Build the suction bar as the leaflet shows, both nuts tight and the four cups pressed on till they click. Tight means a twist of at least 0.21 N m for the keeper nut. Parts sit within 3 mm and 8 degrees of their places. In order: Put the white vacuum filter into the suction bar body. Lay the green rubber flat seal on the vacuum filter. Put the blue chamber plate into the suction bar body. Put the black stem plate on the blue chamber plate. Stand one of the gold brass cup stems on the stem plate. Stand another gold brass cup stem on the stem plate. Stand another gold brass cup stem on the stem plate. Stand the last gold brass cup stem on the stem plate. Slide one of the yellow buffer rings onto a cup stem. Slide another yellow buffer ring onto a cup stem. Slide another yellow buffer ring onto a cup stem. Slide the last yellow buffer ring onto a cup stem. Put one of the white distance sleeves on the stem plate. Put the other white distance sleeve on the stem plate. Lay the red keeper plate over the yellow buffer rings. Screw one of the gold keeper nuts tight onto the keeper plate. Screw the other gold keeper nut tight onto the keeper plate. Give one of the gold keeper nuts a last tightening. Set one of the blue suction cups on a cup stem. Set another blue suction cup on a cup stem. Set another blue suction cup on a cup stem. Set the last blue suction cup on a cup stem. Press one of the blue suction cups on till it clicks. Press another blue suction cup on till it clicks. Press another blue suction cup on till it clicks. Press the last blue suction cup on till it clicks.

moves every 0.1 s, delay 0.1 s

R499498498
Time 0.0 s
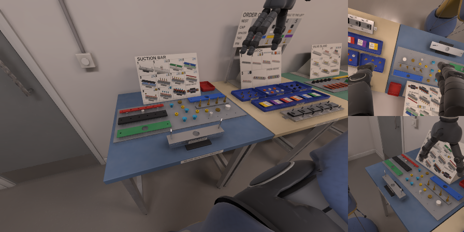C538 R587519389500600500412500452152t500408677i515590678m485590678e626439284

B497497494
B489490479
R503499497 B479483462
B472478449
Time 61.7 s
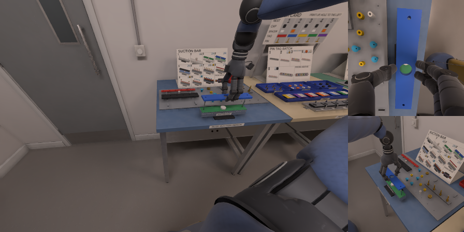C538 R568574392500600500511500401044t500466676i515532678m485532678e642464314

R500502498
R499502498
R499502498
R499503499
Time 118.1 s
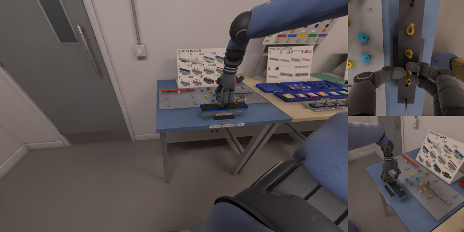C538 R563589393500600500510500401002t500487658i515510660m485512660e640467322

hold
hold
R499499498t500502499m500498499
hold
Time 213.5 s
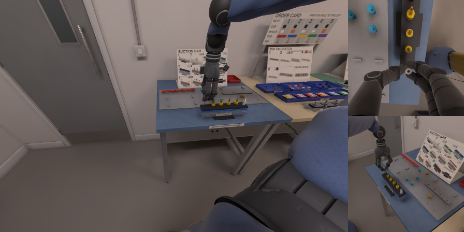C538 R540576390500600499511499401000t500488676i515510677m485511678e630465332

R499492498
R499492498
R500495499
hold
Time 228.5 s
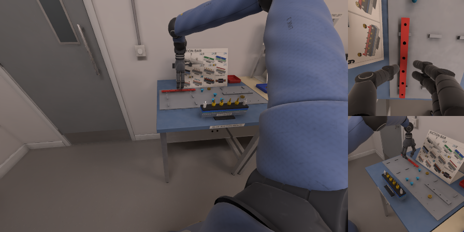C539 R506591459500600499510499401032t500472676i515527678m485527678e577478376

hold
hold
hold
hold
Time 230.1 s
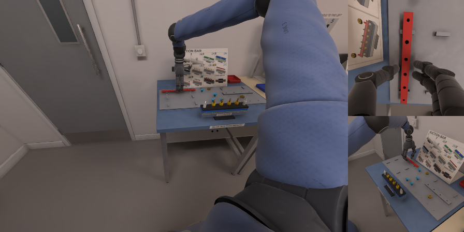C539 R506597460500600500510500401032t500472676i515527678m485527678e577481378

R499505498
R500501498
hold
R500498499
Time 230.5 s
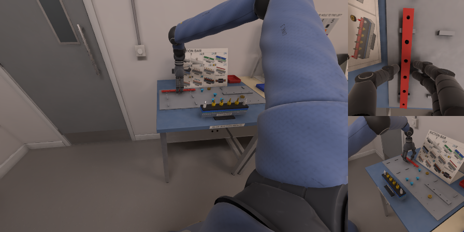C539 R506600460500600500510500401032t500472676i515527678m485527678e577483379

hold
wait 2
R500500499
R500501499
R499502499
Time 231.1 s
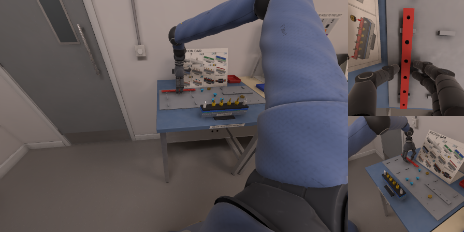C539 R506600460500600500510500401032t500472676i515527678m485527678e577483379

R500498499
hold
hold
R499498498
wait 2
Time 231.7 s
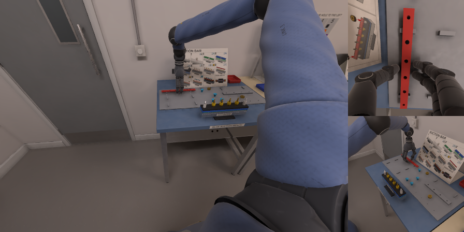C539 R506600460500600500510500401032t500472676i515527678m485526678e577483379

Rt500504500i500495500m500496500
hold
Rt500504500i500495500m500496500
Rt500504500i500495500m500496500
Rt500504500i500495500m500496500
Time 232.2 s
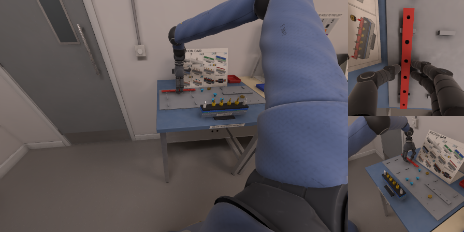C539 R506600460500600500510500401024t500476676i515522678m485523678e577483379

Rt500504500i500495500m500496500
Rt500499500i500499500m500495500
Rt500504499i500497499m500498500
Rt500511496i500491497m500493498
Rt500519492i500486494m500489495
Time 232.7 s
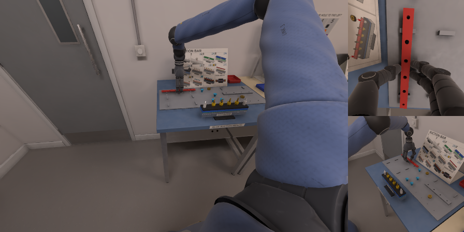C539 R506600460500600500510500401019t500477677i515519679m485519678e577483379

Rt500520492i500485494m500487494
R500494498i500484494m500486494
R501488497
R505483492
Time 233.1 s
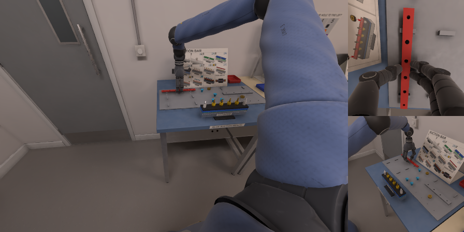C539 R506600460500600500510500401016t500480676i515518678m485519678e577482378

R511481485500499499500
R521482476
R528483468500500500500
R533484463e545498481
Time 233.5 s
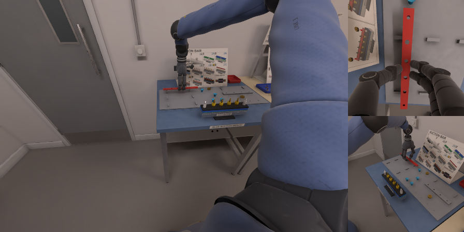C539 R511593454500600500511500401016t500480676i515518678m485519678e584478374

R535484461e546500479
R534484460e544500478
R534483460e543501476
R534482460e542503475
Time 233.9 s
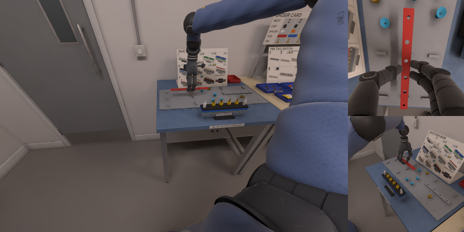C539 R526587438499600501511501401016t500480676i515518678m485519678e605476363

R535483459
R535483460
R534483461
R532485464
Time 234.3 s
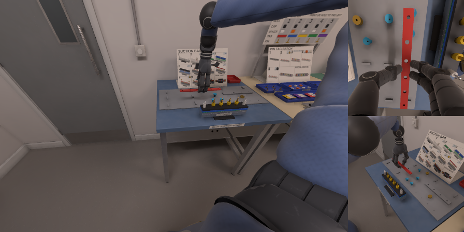C539 R543579420499600501511502401016t500480676i515518678m485519678e630479347

R529486467
R527487469e526507477
R526488470e522499473
R525489470e519494469
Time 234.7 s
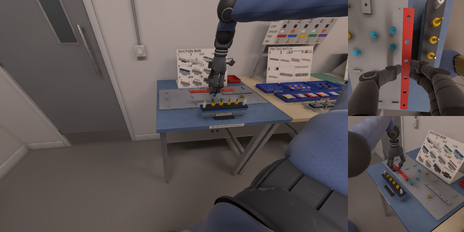C539 R554574408499600501511501401016t500480676i515518678m485519678e640482339

R524492471e516490466
R524497472e513486464
R519501478e509488471
R511505486e505494484
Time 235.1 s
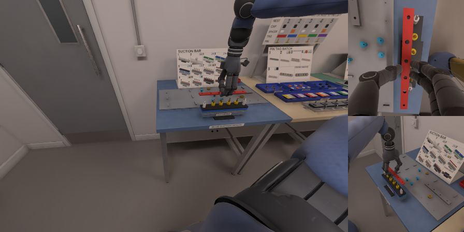C538 R565572396500600501511501401016t500480676i515518678m485519678e648478324

R505505494e502498494
R502501498e501500498
hold
hold
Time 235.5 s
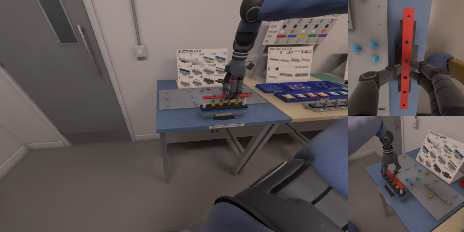C538 R568574393500600500511500401016t500480676i515518678m485519678e649476319

hold
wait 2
R499499499
R499500499e499497498
R500502499e497492495
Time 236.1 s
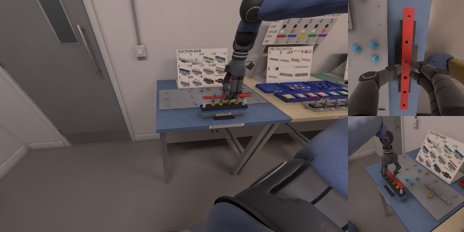C538 R568574393500600500511500401016t500480676i515518678m485519678e649476319

R500502498e496492495
R499503498e497494496
R500504499e497494497
R500504499e497494497
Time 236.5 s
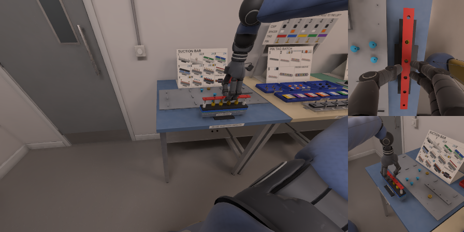C538 R568576392500600500511500401016t500480676i515518678m485519678e647471317

R500503499e497494496
R500503499e498496498
R499503499e501501500
R500498499e502504501
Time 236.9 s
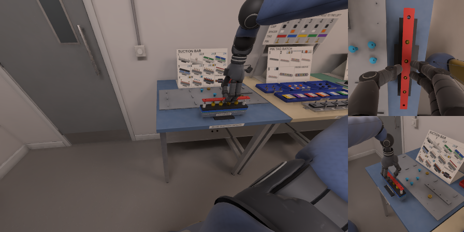C538 R568579393500600500511500401016t500480676i515518678m485519678e644468316

hold
hold
hold
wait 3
R499498498e499498499
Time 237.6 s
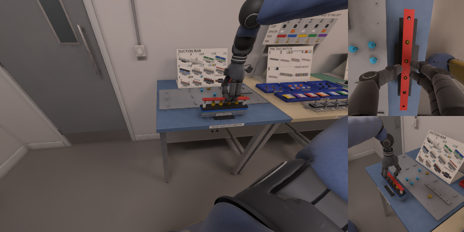C538 R569578393500600500511500401016t500480676i515518678m485519677e645468316

R499499498e496493497
R499500498e494491497
R499502499e495492497
R500503499e498497499
